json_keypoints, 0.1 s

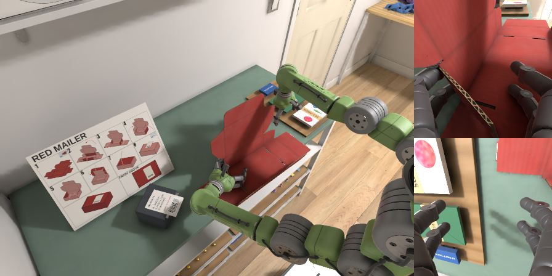R 633 -269 880, 7 -27 -96, 2 96 -27, 99, tips 18 -58 147, 18 58 146, -18 59 146, -18 -58 146. L 576 90 834, 30 -89 -33, -95 -29 -10, 72, tips 19 44 147, 18 -44 147, -18 -44 146, -18 46 147. Base. Camera 149 587 1703, 52 -44 -73, -64 -76 0
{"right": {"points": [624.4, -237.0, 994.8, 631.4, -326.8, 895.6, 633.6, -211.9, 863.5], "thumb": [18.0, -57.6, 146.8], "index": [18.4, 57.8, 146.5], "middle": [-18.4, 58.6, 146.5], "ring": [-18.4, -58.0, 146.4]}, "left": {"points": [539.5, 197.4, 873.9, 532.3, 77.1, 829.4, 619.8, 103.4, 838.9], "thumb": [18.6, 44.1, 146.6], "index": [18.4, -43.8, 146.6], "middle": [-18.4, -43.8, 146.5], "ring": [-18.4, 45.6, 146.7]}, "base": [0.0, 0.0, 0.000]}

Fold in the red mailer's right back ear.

{"right": {"points": [634.0, -217.6, 987.2, 644.1, -301.3, 883.1, 647.3, -184.8, 858.0], "thumb": [18.4, -58.1, 146.3], "index": [18.4, 57.8, 146.4], "middle": [-18.4, 58.9, 146.5], "ring": [-18.4, -57.4, 146.7]}, "left": {"points": [535.0, 195.8, 859.0, 535.7, 78.7, 812.4, 609.1, 100.4, 822.9], "thumb": [18.3, 44.4, 146.6], "index": [18.4, -37.5, 146.1], "middle": [-18.4, -43.3, 146.0], "ring": [-18.4, 37.9, 147.7]}}
